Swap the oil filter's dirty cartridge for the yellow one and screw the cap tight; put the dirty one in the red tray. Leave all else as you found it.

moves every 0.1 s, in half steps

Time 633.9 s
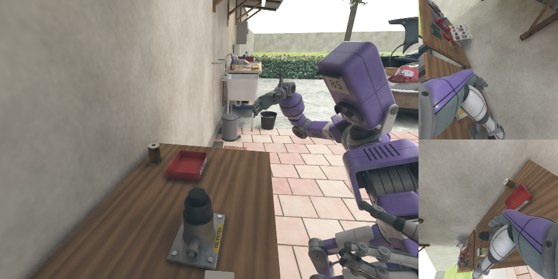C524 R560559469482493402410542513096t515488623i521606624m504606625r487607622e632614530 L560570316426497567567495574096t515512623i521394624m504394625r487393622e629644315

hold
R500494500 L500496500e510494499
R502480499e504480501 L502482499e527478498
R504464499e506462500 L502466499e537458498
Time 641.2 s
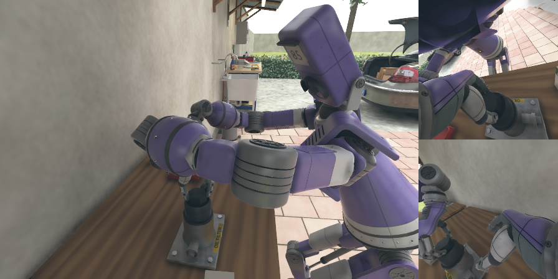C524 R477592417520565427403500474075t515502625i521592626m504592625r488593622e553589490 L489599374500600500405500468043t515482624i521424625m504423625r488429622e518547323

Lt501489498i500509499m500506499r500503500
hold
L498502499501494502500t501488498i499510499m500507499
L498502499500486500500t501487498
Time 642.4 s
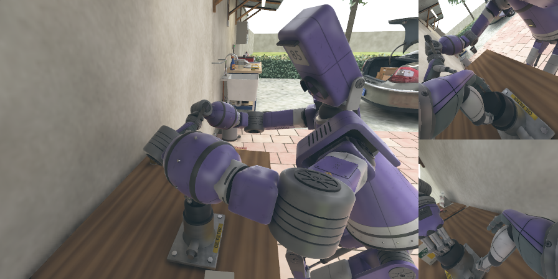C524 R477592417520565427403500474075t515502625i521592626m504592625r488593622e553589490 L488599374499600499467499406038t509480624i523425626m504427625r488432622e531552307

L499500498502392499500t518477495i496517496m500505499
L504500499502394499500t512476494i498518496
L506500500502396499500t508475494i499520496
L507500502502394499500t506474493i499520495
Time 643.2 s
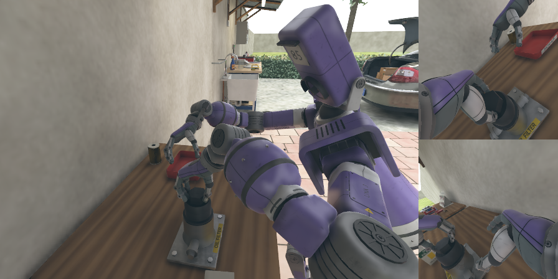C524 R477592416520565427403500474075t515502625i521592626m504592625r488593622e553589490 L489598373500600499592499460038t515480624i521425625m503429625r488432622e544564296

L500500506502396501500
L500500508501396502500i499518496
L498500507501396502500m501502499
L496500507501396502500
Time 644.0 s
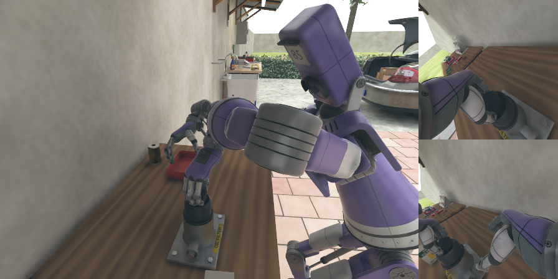C524 R477591417520565427403500474075t515502625i521592626m504592625r488593622e553589490 L490598373501600500554500584039t513480624i521424625m503428625r488432622e524533324

L490500503499460502500e493466542
Lt510475494m501504499
L490500503501496502500
hold
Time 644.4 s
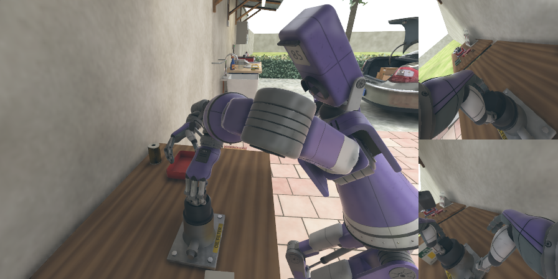C524 R477591416520565427403500474075t515502625i521592626m504592625r488593622e553589490 L490598373501600500544500590039t513480624i520425625m503428625r488432622e524529329

Lt508481496i499514497m501503499
Lt503494499i500505499m500501500
Lt500501500i500499500m500499500r500499500
Lt500501500i500499500r500498500
Lt501501500i500498500m500498500r500497500
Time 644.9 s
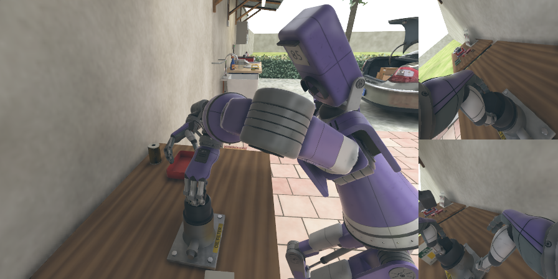C524 R477592416520565427403500474075t515502625i521592626m504592625r488593622e553589490 L489598374500600500543500590043t511483624i520423625m502426625r488430622e523529329

Lt502501500i500497500m501498500r500497500
R500500500 Lt502505500i500494500m501495500r500493500
Lt503509500i500492500m501490500r500488500
Lt503509500i500495500m502489500r500488500
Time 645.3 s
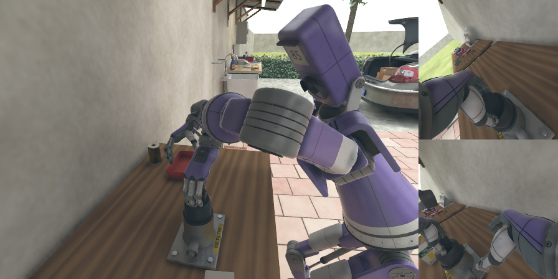C524 R477592417520565427403500474075t515502625i521592626m504592625r488593622e553589490 L488598374500600500543500590057t514489624i520416625m503418625r488420622e523529329

Lt502504500m501494500
Lm501499500
Lt500498500i501500500m500502500
L500500500500504500500
L500500500500526500500
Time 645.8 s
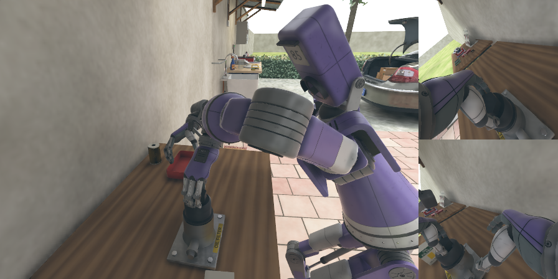C524 R477592417520565427403500474075t515502625i521592626m504592625r488593622e553589490 L488598374500600500544500590060t515491624i521415625m504415625r488415622e523529329

L501500498500550500500
L501500498500578500500
L500500500500598500500
L500500500500606500500
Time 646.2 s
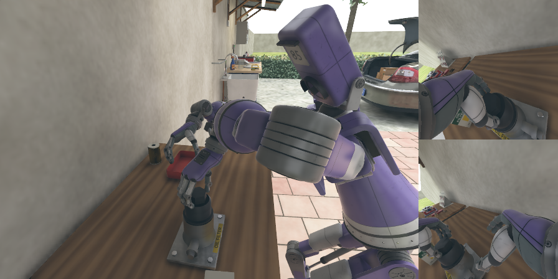C524 R477591417520565427403500474075t515502625i521592626m504592625r488593622e553589490 L488598374500600500583500556060t515491624i521415625m504416625r488415622e530534317

L500500500500610500500
L502500499500608500500
L502500499500608500500
L500500500500610500500
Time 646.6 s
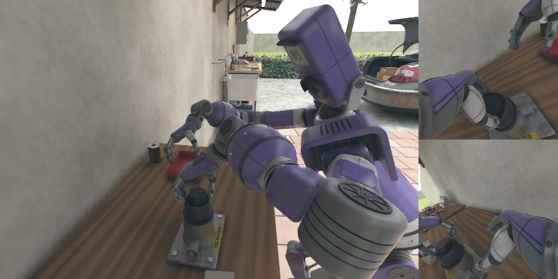C524 R477592416520565427403500474075t515502625i521592626m504592625r488593622e553589490 L489598374500600500598500480060t515491624i521415625m504416625r488415622e541556298

L499502498498610501500
L499502498498608501500
L500500500500604500500
L498500501500602500500
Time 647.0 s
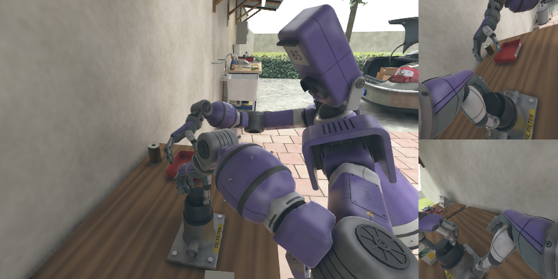C524 R477592416520565427403500474075t515502625i521592626m504592625r488593622e553589490 L489598374500600500554499416060t515491624i521415625m504416625r488415622e545565295

L498500499500604500500e467446522
L499500498500606500500
L501500502500610500500
L501498502500610500500
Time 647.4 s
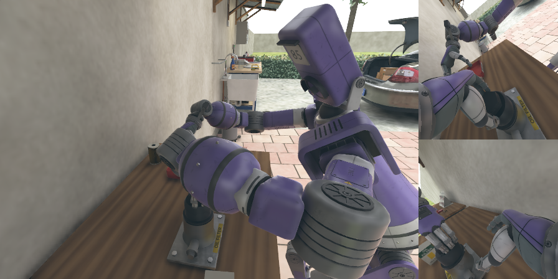C524 R477592416520565427403500474075t515502625i521592626m504592625r488593622e553589490 L488598373500600499480499402060t515491624i521415625m504416625r488415622e536552303

L501500502500608500500
L501500502500610500500
L501500502500608500500
L500500500500608500500
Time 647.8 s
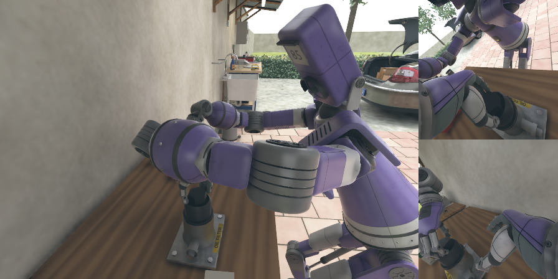C524 R477592416520565427403500474075t515502625i521592626m504592625r488593622e553589490 L488598374500600500416500445060t515491624i521415625m504416625r488415622e522544319

L500502500498610501500
L500500500498610501500
L500500500498608501500
L500500500500608500500
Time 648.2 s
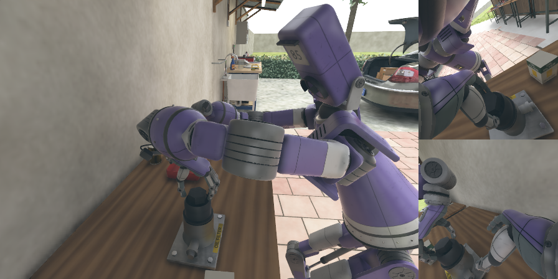C524 R477592417520565427403500474075t515502625i521592626m504592625r488593622e553589490 L489598374500600500402500521060t515490624i521415625m504416625r488415622e515541333

L500500500500608500500
L500500500498592501500
L500500500498574501500
L500500500500544500500
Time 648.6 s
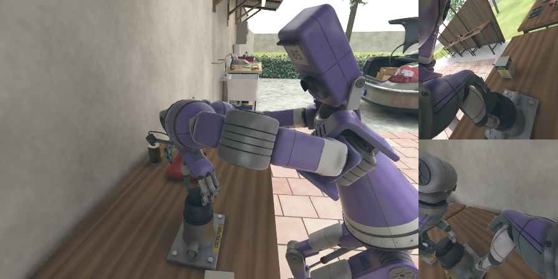C524 R477592417520565427403500474075t515502625i521592626m504592625r488593622e553589490 L489598374500600499437500578060t515490624i521415625m504416625r488415622e514539337

L500500500500518500500
hold
hold
L500500500t500495500i500504500m500504500r500504500
Lt500489500i500510500m500510500r500510500
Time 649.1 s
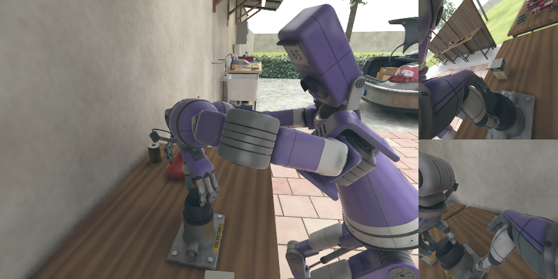C524 R477592416520565427403500474075t515502625i521592626m504592625r488593622e553589490 L489598374500600499444500583058t515490624i521416625m504416625r488416622e515538337

Lt500488500i500512500m500512500r500512500
Lt500495500i500503500m500501500r500505500
Lt501485498i499505499m500503499
Lt502473494i499511498m500506498
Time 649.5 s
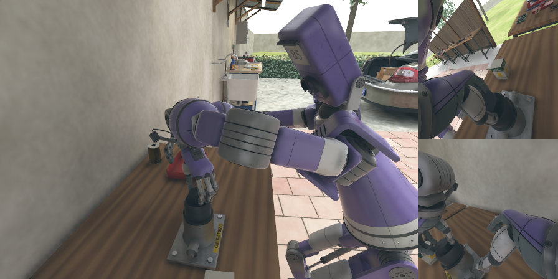C524 R477592416520565427403500474075t515502625i521592626m504592625r488593622e553589490 L489598374500600499444500583045t515483624i521424625m504421626r488425622e515538337

L500500500500490500500t503469492i499514497m500509498
L499500498500466500500t503468490i499518496m500513497r500501500
L501500498502440499500i499519496m501514497r500505500
L501500498502414499500t503470491i499518496
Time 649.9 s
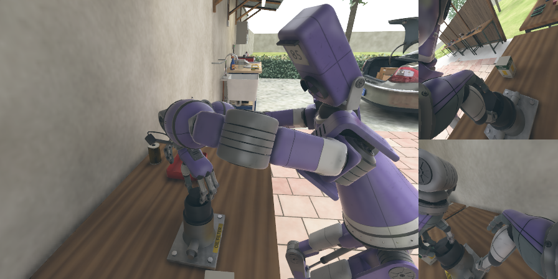C524 R477592417520565427403500474075t515502625i521592626m504592625r488593622e553589490 L488598374500600500427500568042t515480624i521424625m503422625r488426622e514539337

L502500499502398499500t503472492m501512497
L502500499500392500500t503473493i499516497
L502500499500392500500t503475494i499515497m501511498
L500500500502390499500t502477494i499514497m501510498
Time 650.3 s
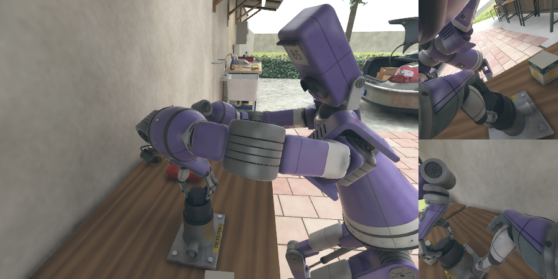C524 R477592416520565427403500474075t515502625i521592626m504592625r488593622e553589490 L489598374500600500400500499042t515480624i521424625m504422625r488429622e517541330

L500500500502388499500t502478495i499513498
L500500500500390500500t501480496i499512498m500509498
L501500502500392500500
L501502502500394500500t501479495
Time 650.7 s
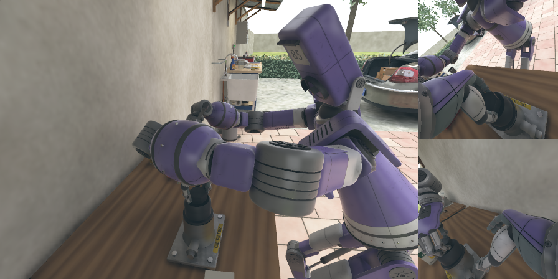C524 R477591416520565427403500474075t515502625i521592626m504592625r488593622e553589490 L489598373500600500432500427042t515481624i522424625m503423625r488429622e526545314

L498502501502390499500
L498502501502392499500
L499502502500390500500
L499502502500394500500t501477494i499513497m501508498
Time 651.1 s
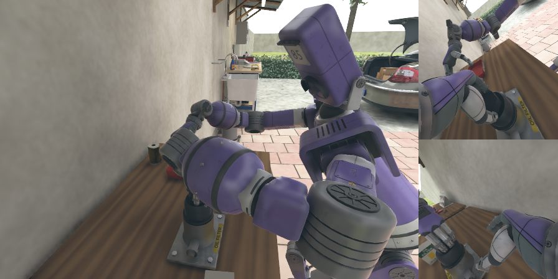C524 R477591416520565427403500474075t515502625i521592626m504592625r488593622e553589490 L489598373500600500504500400042t515481624i522425625m503423625r488429622e540556299

L496502501500394500500
L496502501500396500500t502476494
L496500501500394500500t502475494
L496500499500392500500
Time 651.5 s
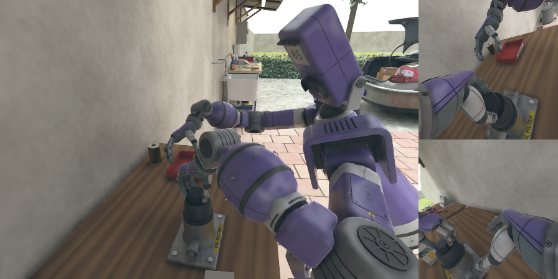C524 R477591416520565427403500474075t515502625i521592626m504592625r488593622e553589490 L489598374501600500572500431042t514482624i522426625m504424625r488429622e545566295

L496500499500392500500t503474494m501508498
L496500499498388501500
L496500499498388501500e450378558
L495500497498390501500
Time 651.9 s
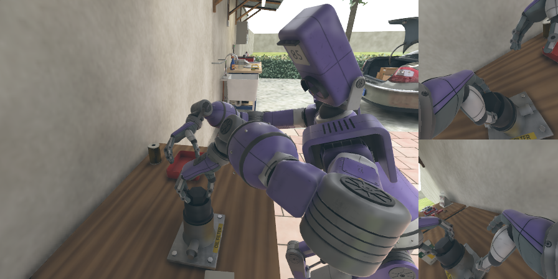C524 R477591416520565427403500474075t515502625i521592626m504592625r488593622e553589490 L489598374501600502600499503042t514482624i522426625m504424625r488429622e539548302

L495500497498390499500
L497500497496388499500
L498500499496394499500
L498500499496410499500t504475494
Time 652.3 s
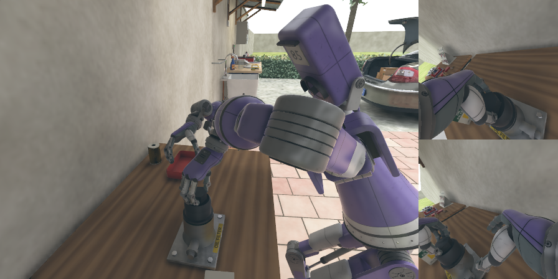C524 R477591417520565427403500474075t515502625i521592626m504592625r488593622e553589490 L489598374500600502568499573042t514482624i522426625m504424625r488429622e528528323

L498500499498434499500e470484555
L499500498498462499500
hold
hold
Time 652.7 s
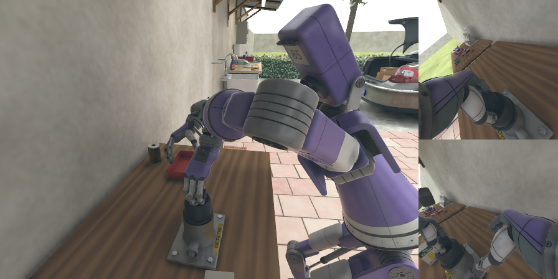C524 R477592417520565427403500474075t515502625i521592626m504592625r488593622e553589490 L489598374500600501543499590042t514482624i522426625m504424625r488429622e525526330

Lt505475494i498512498
Lt504482497i499508499m500505499
Lt501495500i500502500m500502500
Lt499501500i501500500m500499500r500499500
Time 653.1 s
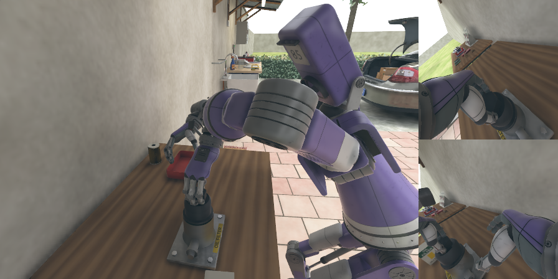C524 R477592417520565427403500474075t515502625i521592626m504592625r488593622e553589490 L489598374500600500544499590044t515483625i522425625m503423625r488429622e525526330

Lt499501500i500499500m500498500r500498500
Lt499501500i500498500m500498500r500497500
Lt500501500i500497500m500497500r500497500
Lt500506500i500494500m500494500r500492500
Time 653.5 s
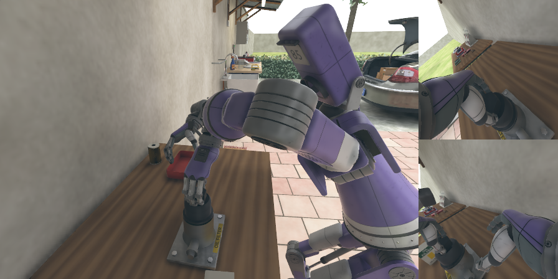C524 R477592416520565427403500474075t515502625i521592626m504592625r488593622e553589490 L489598374500600500543500590049t514485625i522422625m503420625r487426622e525526330

Lt501508499i499493500r500488500
Lt501506500m501496500
Lt501502500r500495500
L500500500500506500500
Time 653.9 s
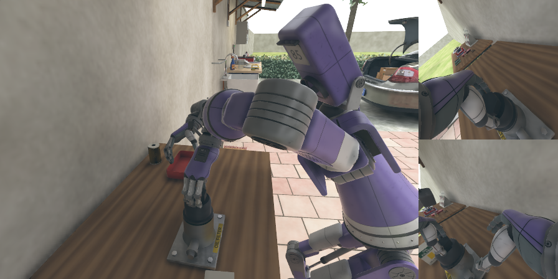C524 R477592416520565427403500474075t515502625i521592626m504592625r488593622e553589490 L489598374500600500544500590061t515492624i521416625m504416625r487415622e525526330

L500500500500526500500t500499500
L499500498500552500500
L499500498501580502500
L500500500501600502500
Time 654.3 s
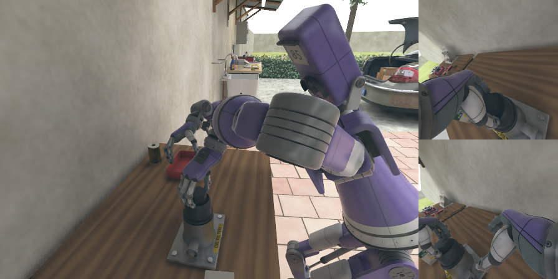C524 R477592417520565427403500474075t515502625i521592626m504592625r488593622e553589490 L489598374500600500579500562060t515491624i521416625m504415625r487415622e529529321

L500500500500606500500
L500500500500608500500e556606398
L500500500500608500500
L502500499500608500500
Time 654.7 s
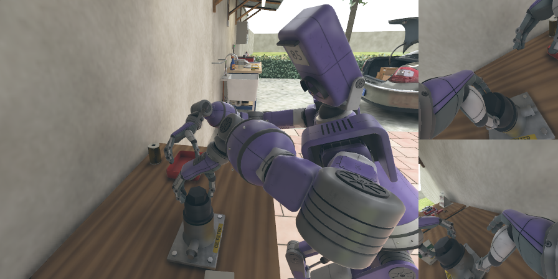C524 R477592416520565427403500474075t515502625i521592626m504592625r488593622e553589490 L489598374501600500599500488060t515491624i521416625m504415625r487415622e539549301

L500500500500610500500
L500502500500610500500
L499502498501606502500
L499500498501604502500
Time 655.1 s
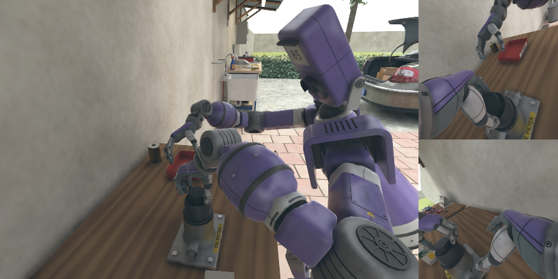C524 R477592416520565427403500474075t515502625i521592626m504592625r488593622e553589490 L489598374501600501562500421060t515491624i521416625m504415625r487415622e545566295

L499500498501606502500
L500500500500606500500
L500500500500606500500e452424541
L500500500501608502500
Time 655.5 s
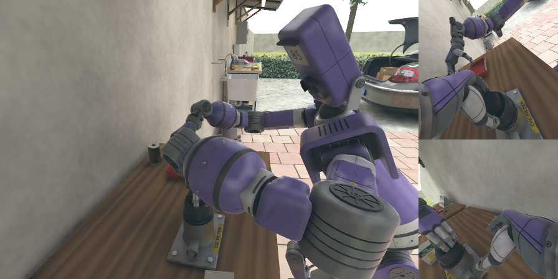C524 R477592416520565427403500474075t515502625i521592626m504592625r488593622e553589490 L489598373501600500489500401060t515491624i521416625m504415625r487415622e539553300

L501500502501610502500
L501498502500610500500
L501500502500610500500
L499500502500608500500
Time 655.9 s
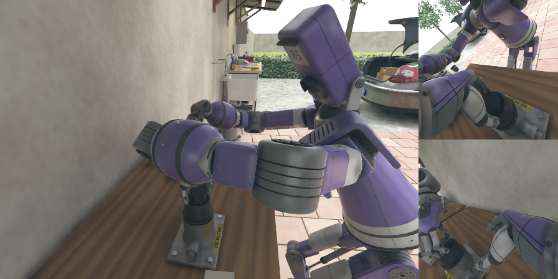C524 R477592417520565427403500474075t515502625i521592626m504592625r488593622e553589490 L489598373500600500421500439060t515491624i521416625m504415625r487415622e526543316

L501500502500608500500
L500500500501608502500
L500500500501610502500
L500500500498608501500
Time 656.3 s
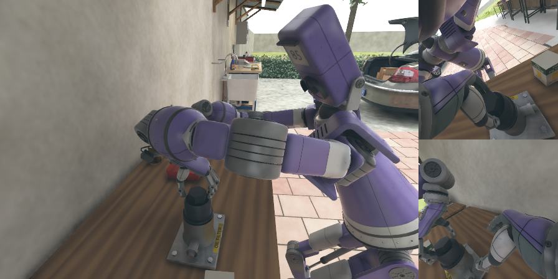C524 R477592416520565427403500474075t515502625i521592626m504592625r488593622e553589490 L489598374500600501401500513060t515491624i521416625m504415625r487415622e517540330

L500500500498608501500
L500500500501608502500
L500500500501590502500
L500500500498570501500
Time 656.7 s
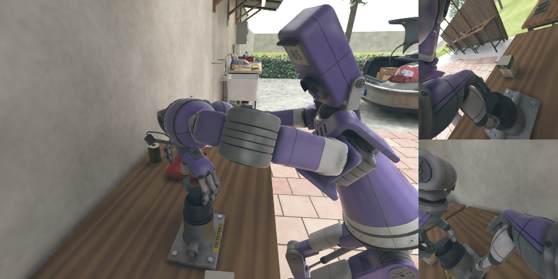C524 R477591416520565427403500474075t515502625i521592626m504592625r488593622e553589490 L489598374500600501434500575060t515491624i521416625m504415625r487415622e515538336

L500500500498540501500
L500500500500516500500
hold
hold
Lt500498500i500502500m500502500r500502500
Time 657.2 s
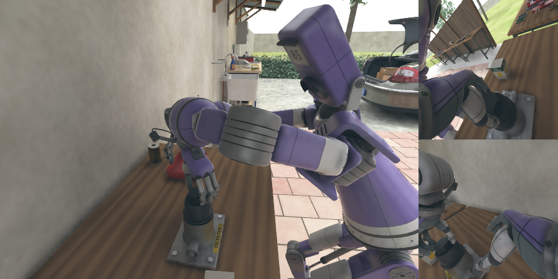C524 R477592416520565427403500474075t515502625i521592626m504592625r488593622e553589490 L489598374500600500444500583060t515491624i521416625m504415625r487415622e515537337

Lt500492500i500508500m500508500r500508500
Lt500488500i500512500m500512500r500512500
Lt500497500i500503500m500504500r500506500
Lt500494499i500502499m500501499r500503500
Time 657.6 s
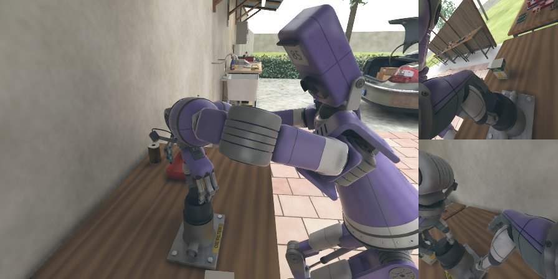C524 R477592416520565427403500474075t515502625i521592626m504592625r488593622e553589490 L489598374500600500443500582047t515485625i521424625m504422626r487425622e515537337

Lt501482497i500507499m500504499
Lt502470493i499515497m500508498
Lt503470492i499516497m500509498
L499500498500496500500t503469491i499519496m500513497r500503500
L501500498500476500500t504469491i499520496r500505500
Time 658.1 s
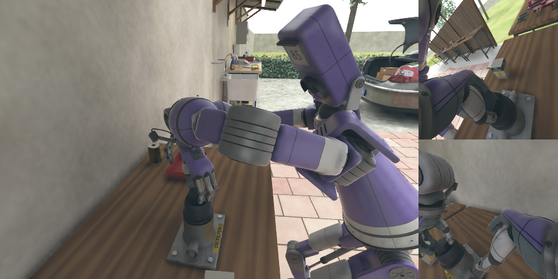C524 R477592417520565427403500474075t515502625i521592626m504592625r488593622e553589490 L488598374500600500441500581042t514481624i521425625m503423625r487427622e515537337

L502500499500452500500t504470491i499519496
L500500500500424500500t504471492i499518496m501511497
L500500500500402500500t503474493i499516497m501510498
L500500500500394500500t503481496i499512498m501508499
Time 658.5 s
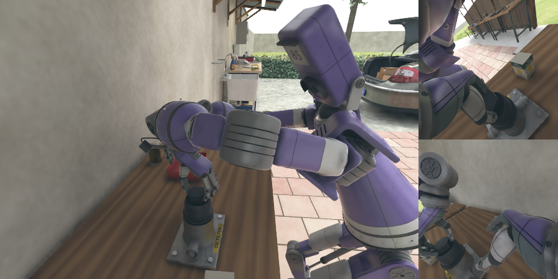C524 R477592416520565427403500474075t515502625i521592626m504592625r488593622e553589490 L489598374500600500406500534042t515481624i521425625m504423625r487430622e515539335

L500500500502392499500t502483497m501507499
L500500500502392499500t502485497i499511498
L500500500500390500500t501487497i499510498m501506498
L500500500500394500500t501486497
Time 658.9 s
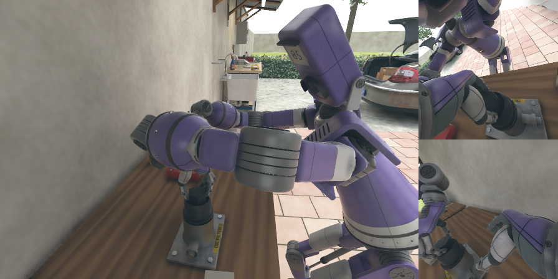C524 R477592416520565427403500474075t515502625i521592626m504592625r488593622e553589490 L489598374500600500410500457043t515482624i521425625m504423625r487430622e520541324

L500500500500392500500t501482496i499512498m500507498
L498500501500392500500t502476495i499514497m500508498
L498500501500392500500t502473494i499516497m500509498
L498500501500392500500t502473493
